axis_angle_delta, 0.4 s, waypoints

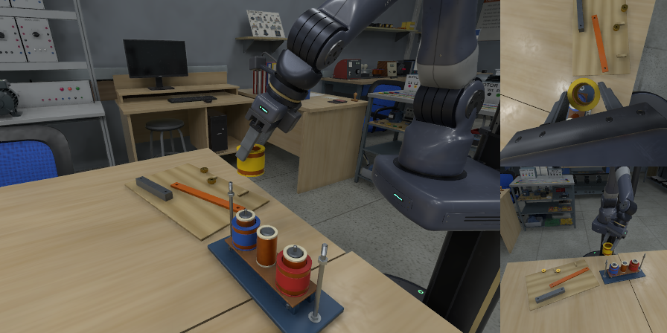R 528 132 985, 43 -25 -87, -50 -87 0, 56. Base. Camera 540 636 1160, -2 -92 -39, -100 2 1

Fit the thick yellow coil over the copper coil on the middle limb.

position: -1.8 9.0 -1.0; rotation: 0.13 -0.06 -0.99 1.4; gripper: 4.8
base: 0.0 0.0 0.0
